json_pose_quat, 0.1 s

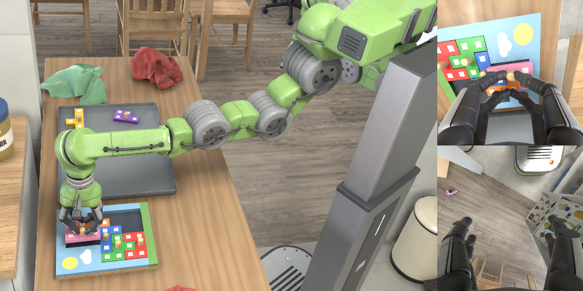R 443 -288 116, 0 0 -100, 0 100 0, 126, tips 18 -74 147, 18 74 147, -18 74 147, -18 -74 147. L 256 755 70, 1 0 -100, 62 78 0, 8, tips 18 12 146, 18 -12 146, -18 -5 145, -18 5 145. Base. Camera -515 1166 1051, 52 -58 -63, -67 -73 12
{"right": {"position": [0.443, -0.288, 0.116], "rotation": [0.001, 0.000, -1.000, 0.000], "gripper": 0.126, "thumb": [0.018, -0.074, 0.147], "index": [0.018, 0.074, 0.147], "middle": [-0.018, 0.074, 0.147], "ring": [-0.018, -0.074, 0.147]}, "left": {"position": [0.256, 0.755, 0.070], "rotation": [0.003, 0.331, 0.944, 0.001], "gripper": 0.008, "thumb": [0.018, 0.012, 0.146], "index": [0.018, -0.012, 0.146], "middle": [-0.018, -0.005, 0.145], "ring": [-0.018, 0.005, 0.145]}, "base": [0.000, 0.000, 0.000]}

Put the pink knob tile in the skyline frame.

{"right": {"rotation": [0.000, 0.000, -1.000, 0.000]}, "left": {"position": [0.256, 0.755, 0.059], "rotation": [0.002, 0.335, 0.942, 0.000], "gripper": 0.000, "thumb": [0.018, -0.005, 0.137], "index": [0.018, 0.013, 0.133], "middle": [-0.018, 0.018, 0.132], "ring": [-0.018, -0.017, 0.132]}}
